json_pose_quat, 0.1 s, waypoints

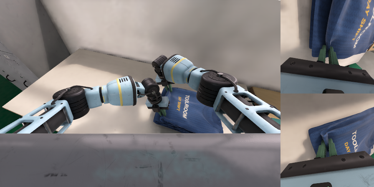R 553 -194 877, -16 -40 -90, -32 -84 43, 11. L 379 -128 876, -17 -41 -90, -29 -85 44, 11. Base. Head 0 52. Camera 90 1 1433, 62 0 -79, 0 -100 0
{"right": {"position": [0.553, -0.194, 0.877], "rotation": [0.217, 0.959, -0.174, -0.042], "gripper": 0.011}, "left": {"position": [0.379, -0.128, 0.876], "rotation": [0.221, 0.961, -0.162, -0.049], "gripper": 0.011}, "base": [0.000, 0.000, 0.000], "head": [0.000, 0.908]}

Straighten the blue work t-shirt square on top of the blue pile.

{"right": {"position": [0.554, -0.195, 0.875], "rotation": [0.216, 0.960, -0.175, -0.041], "gripper": 0.009}, "left": {"position": [0.379, -0.129, 0.875], "rotation": [0.215, 0.962, -0.162, -0.047], "gripper": 0.009}, "base": [0.000, -0.001, 0.000], "head": [-0.011, 0.910]}
